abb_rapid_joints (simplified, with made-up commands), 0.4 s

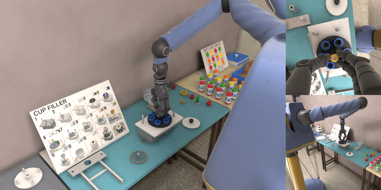R joints 105 34 -120 119 -65 1 7, 642 -152 164, -1 0 -100, -96 27 1, 13, tips 0 -18 176, 15 17 178, -15 18 177. Torso joints 793. Base. Camera -128 696 961, 62 -59 -52, -69 -72 -1
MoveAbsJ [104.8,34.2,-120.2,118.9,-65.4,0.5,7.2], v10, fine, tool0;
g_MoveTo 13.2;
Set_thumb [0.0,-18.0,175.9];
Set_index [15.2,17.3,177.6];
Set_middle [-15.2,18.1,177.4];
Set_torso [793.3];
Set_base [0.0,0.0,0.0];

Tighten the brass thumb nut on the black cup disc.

MoveAbsJ [102.4,35.5,-116.8,118.9,-68.6,-0.1,51.6], v40, fine, tool0;
g_MoveTo 0.0;
Set_thumb [0.0,8.8,162.9];
Set_index [15.2,-3.6,168.7];
Set_middle [-15.2,-3.7,168.4];
Set_base [0.0,-0.1,0.0];
